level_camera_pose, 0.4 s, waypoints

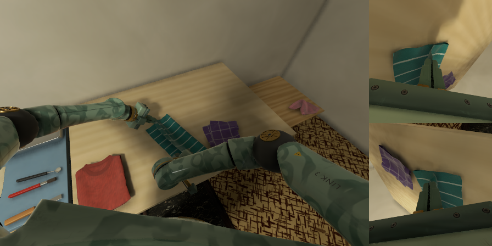R 30 622 263, 39 76 52, -57 64 -51, 2. L -153 622 467, 57 76 32, 57 -64 51, 2. Base. Head 8 54. Camera 1457, 0 81 59, 100 0 0
R507655316539576552443564449002 L462655367557576532557436551002 B500500500 E500500

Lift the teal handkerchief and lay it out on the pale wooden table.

R502662311539576553443564449000 L457662362557576532557436551000 E500499
